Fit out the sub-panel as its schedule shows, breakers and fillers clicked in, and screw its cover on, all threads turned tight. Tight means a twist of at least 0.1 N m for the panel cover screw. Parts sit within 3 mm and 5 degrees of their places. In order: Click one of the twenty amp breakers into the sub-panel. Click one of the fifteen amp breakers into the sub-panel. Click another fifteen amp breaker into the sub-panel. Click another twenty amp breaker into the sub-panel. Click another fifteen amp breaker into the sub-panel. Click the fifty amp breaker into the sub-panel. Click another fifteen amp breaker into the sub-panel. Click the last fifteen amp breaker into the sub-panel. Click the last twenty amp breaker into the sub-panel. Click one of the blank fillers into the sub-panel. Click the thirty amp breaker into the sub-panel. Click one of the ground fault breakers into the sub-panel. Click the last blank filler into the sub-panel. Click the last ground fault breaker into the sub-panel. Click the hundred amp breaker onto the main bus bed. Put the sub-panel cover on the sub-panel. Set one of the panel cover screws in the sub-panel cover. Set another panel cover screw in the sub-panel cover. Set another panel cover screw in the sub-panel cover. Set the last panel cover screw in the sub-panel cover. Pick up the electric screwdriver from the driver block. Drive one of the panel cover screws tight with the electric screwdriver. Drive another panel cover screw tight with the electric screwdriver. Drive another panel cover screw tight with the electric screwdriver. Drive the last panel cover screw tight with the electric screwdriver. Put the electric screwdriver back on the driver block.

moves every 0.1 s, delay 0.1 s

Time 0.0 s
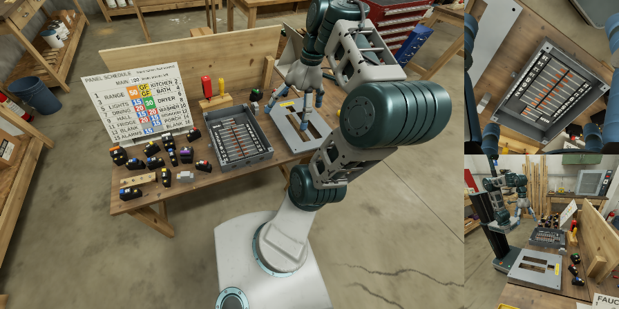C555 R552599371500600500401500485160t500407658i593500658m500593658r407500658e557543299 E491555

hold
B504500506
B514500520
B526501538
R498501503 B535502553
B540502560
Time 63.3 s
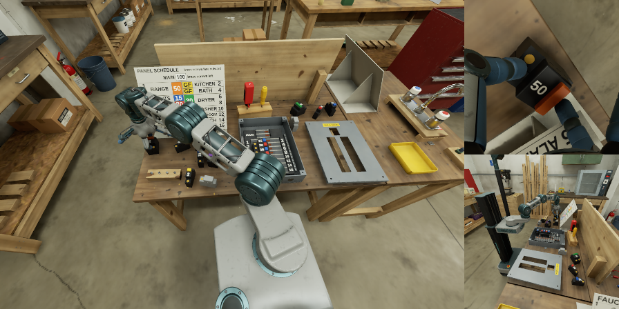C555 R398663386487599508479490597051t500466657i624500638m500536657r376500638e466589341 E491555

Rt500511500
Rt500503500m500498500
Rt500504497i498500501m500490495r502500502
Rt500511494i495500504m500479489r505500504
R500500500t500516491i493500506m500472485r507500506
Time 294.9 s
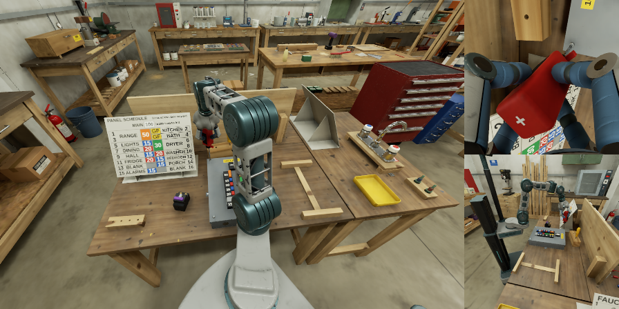C542 R469620418490593535446524420036t500473656i528500657m500528658r472500657e508549332 E462543

R501504500
R501505500
R500507499t500532481i453501465m500450461r547501465
hold
R500507500
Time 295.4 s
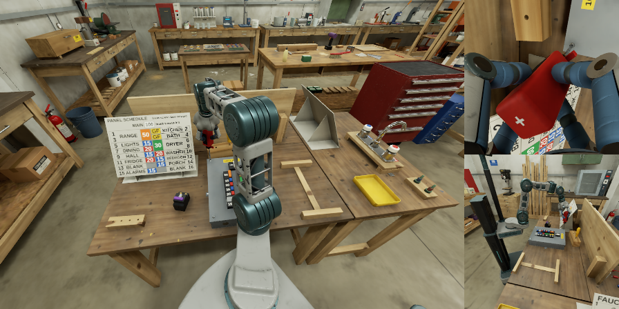C542 R469621419490593536446525420036t500473656i528500657m500528658r472500657e508549332 E462543

hold
R500508500
hold
hold
hold
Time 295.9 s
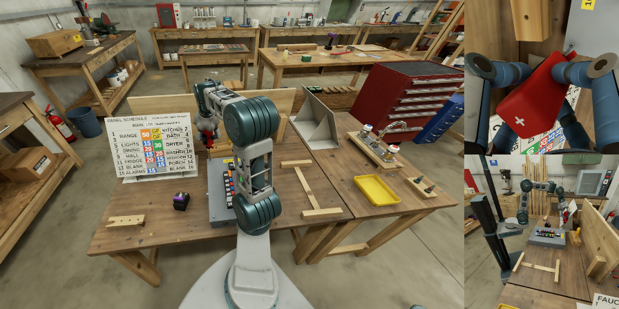C542 R469621419490593536446525420036t500472656i528500657m500528658r472500657e508549332 E462543

hold
R500508500
hold
hold
R500508500
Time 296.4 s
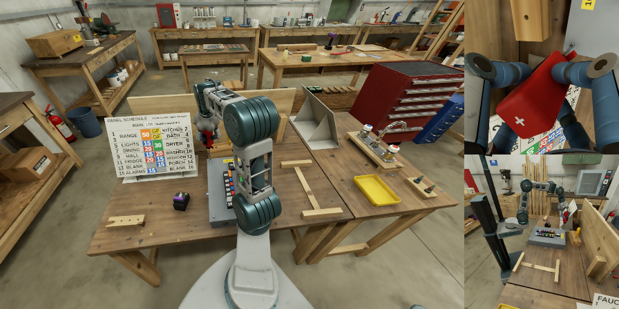C542 R469621419490593536446525420036t500472656i528500657m500528658r472500657e508549332 E462543

hold
hold
R500508500
hold
R500508500t500532482i453501465r547501465
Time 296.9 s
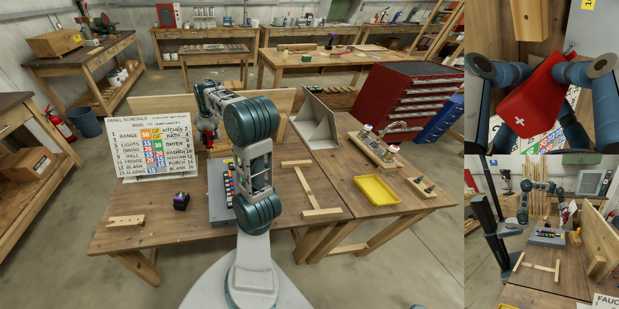C542 R469621419490593536446525420036t500472656i528500657m500528658r472500657e508549332 E462543

Ri453501465r547501465
R500508500i453501465r547501465
Ri453501465r547501465
Ri453501465r547501465
Ri453501465r547501465
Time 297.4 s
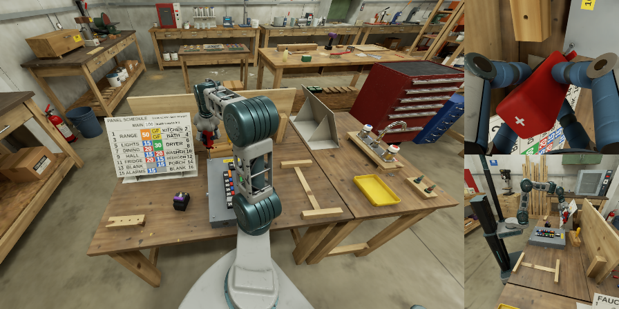C542 R469622419490593536446525420036t500472656i528500657m500528658r472500657e508549332 E462543

R500508500i453501465r547501465
Ri453501465r547501465
R500508500i453501465r547501465
Rt500531482i453501465r547501465
R500508500i453501465r547501465
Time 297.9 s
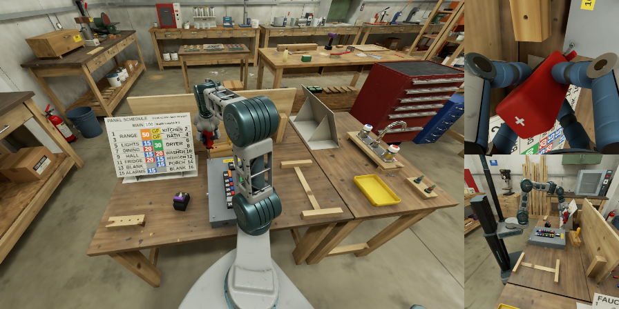C542 R469622419490593536446525420036t500472656i528500657m500528658r472500657e508549332 E462543

Ri453501465r547501465
R500508500i453502465r547501465
Ri453502465r547502465
Ri453502465r547502465
Ri453502465r547502465
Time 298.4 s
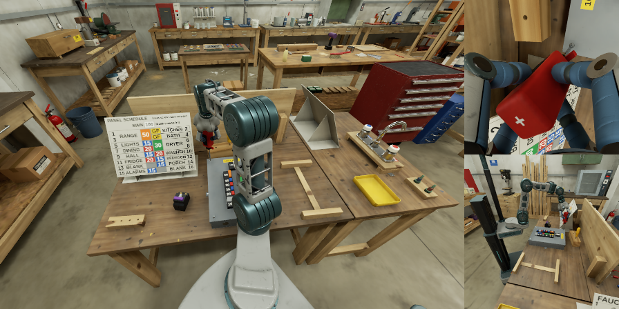C542 R469622419490593536446525420036t500472656i528500657m500528658r472500657e508549332 E462543

Ri453502465r547502465
Ri453502465r547502465
Ri453502465r547502465
Ri453502465r547502465
Ri453502465r547502465
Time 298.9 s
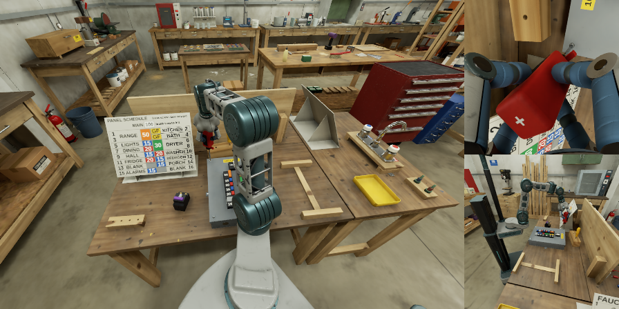C542 R469622419489593536446525419036t500472656i528500657m500528658r472500657e508549332 E462543

Ri453502465r547502465
Ri453502465r547502465
Ri453502465r547502465
Ri453502465m500450461r547502465
Ri453502465r547502465
Ri453502465r547502465
Ri453502465r547502465
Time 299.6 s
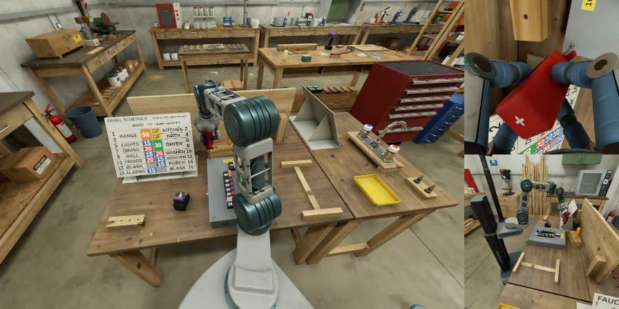C542 R469622419489593536447525419036t500472656i528500657m500528657r472500657e508549333 E462543

Ri453502465r547502465
Ri453502465r547502465
Rt500531483i453502465r547502465
Ri453502465r547502465
Ri453502465r547502465
R500503501i453502465r547502465
R500495500499501500500i453502465r547502465
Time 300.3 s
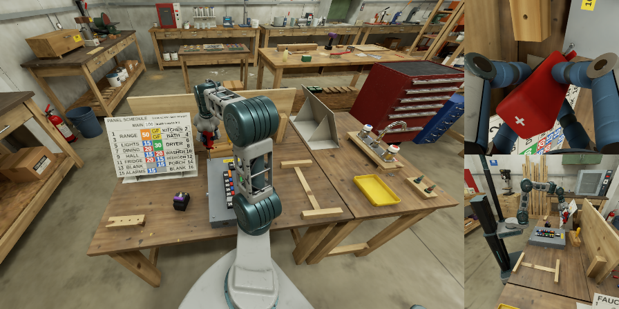C542 R469622419489593536447525419036t500472656i528500657m500528657r472500657e508549332 E462543

R500487500499500500500i453502465r547502465
R500481500i453502465m500450460r547502465
R500473499t500533480m500451463
R501477496500500500500
R501476493500498500500
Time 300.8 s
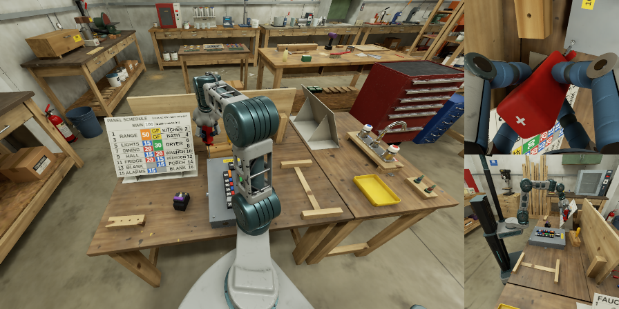C542 R469615418489593535447524419036t500472656i528500657m500528658r472500657e508549332 E462543

R504467482500496501500
R507461469500494501500
R510462458500492501500
R511466450499490500500
R512469446499488500500
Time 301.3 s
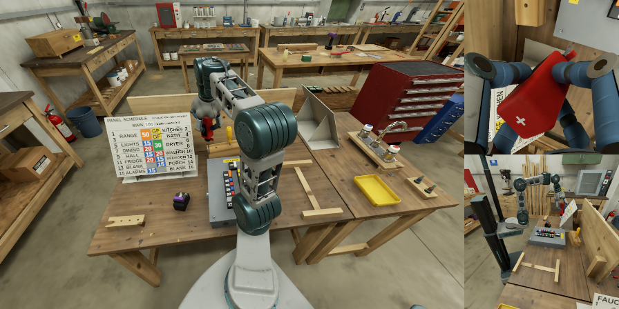C542 R472598404485593534455524414036t500473656i528500657m500528658r472500657e514547321 E462543

R512472445499487500500
R512475444499485500500
R512478442500482500500
R513483441501478499500
R512493443502474498500
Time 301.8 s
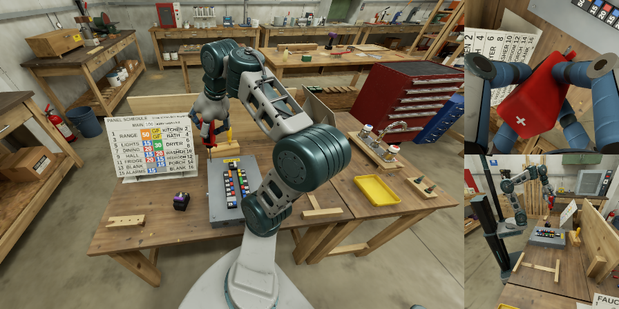C542 R478584375477593529480525405036t500473656i528500657m500528658r472500657e532549303 E462543

R508510448502471499500
R503526452501469499500
R500539455499468500500
R498547459498469501500
R498550464497471501500
